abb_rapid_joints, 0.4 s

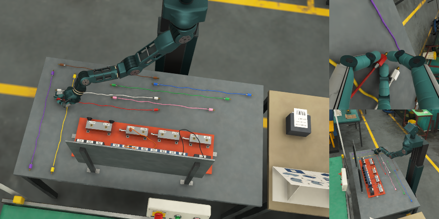R joints 70 41 52 26 -57 59, 307 -645 20, -4 -79 -62, -88 -27 40, 16, tips 0 -16 153, 13 7 153, -16 9 153. Torso joints 664. Base. Camera 1125 -113 1927, -39 3 -92, -6 100 6
MoveAbsJ [70.2,40.7,52.1,25.5,-56.5,59.1], vmax, fine, tool0;
g_MoveTo 16.2;
Set_thumb [0.0,-16.1,152.9];
Set_index [13.0,7.5,152.8];
Set_middle [-15.6,9.0,152.8];
Set_torso [663.9];
Set_base [0.0,0.0,0.0];

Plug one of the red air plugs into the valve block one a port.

MoveAbsJ [70.2,40.7,52.0,25.5,-56.5,59.1], vmax, fine, tool0;
g_MoveTo 0.0;
Set_thumb [0.0,3.5,141.6];
Set_index [-11.0,-6.2,136.0];
Set_middle [8.7,-4.7,136.6];
